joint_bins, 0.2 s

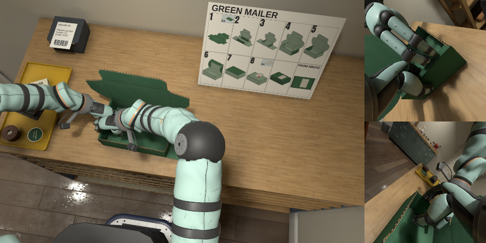R joints 117 25 -130 90 30 21 69, 461 68 83, -3 12 -99, 8 99 12, 49, tips 13 8 104, 18 70 105, 4 70 105. L joints 110 39 -138 87 21 24 54, 526 97 35, 14 1 -99, -6 100 0, 6, tips 15 -30 104, 18 -48 104, 3 -50 104. Torso joints 260. Base. Camera 214 -200 950, 34 5 -94, 14 -99 0

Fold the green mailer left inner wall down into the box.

128 128 128 128 128 128 128 161 128 128 128 128 128 128 128 128 128 128 128 128 128 128 128 128 0 127 131 128 128 126 128 128 127 128 128 128 128 128
